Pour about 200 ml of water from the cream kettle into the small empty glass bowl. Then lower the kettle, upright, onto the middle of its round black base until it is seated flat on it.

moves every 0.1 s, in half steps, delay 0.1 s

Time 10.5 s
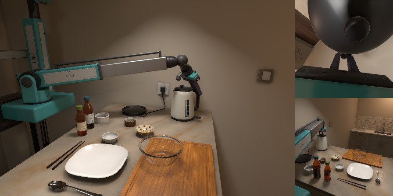C516 R589586557553581523459500591024e526532538

R507484437503536494500
R512490426502544498500
R507492423500546498500
R503492423500546498500
R497492422500546498500
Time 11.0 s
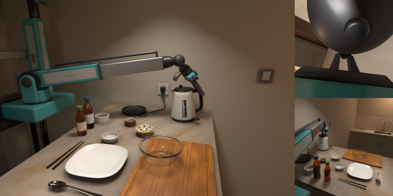C516 R591584540561579504494500600024e524531535

R491492423500546498500
R483488423500546498500
R477488426500546498500
R472488429500546498500
R466490431500546500500
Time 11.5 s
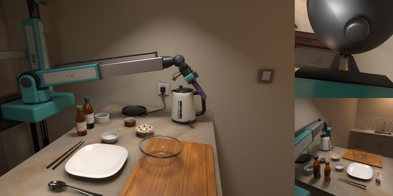C516 R588584519557579478536500593024e523531533

R460490434500546500500
R455490439500546500500
R449492444500546500500
R446492448500546500500
R442492452500546500500
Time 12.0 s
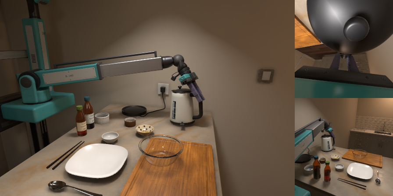C516 R577584503543579456572500570024e522531532

R443494458500544500500
R456500465504534504500
R474508469509522505500
R489512477511510505500
R498508484509504505500
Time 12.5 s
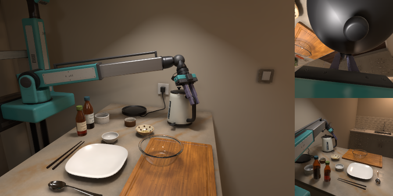C516 R567586493526582449589500546024e523531527

R501500492504500504500
hold
hold
R498492500
R500498498500502502528
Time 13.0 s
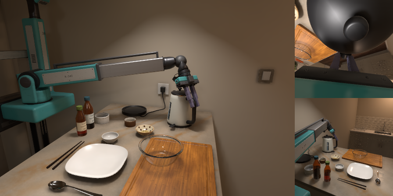C516 R567588491525584451589499545024e524532525

hold
hold
hold
hold
R498502502
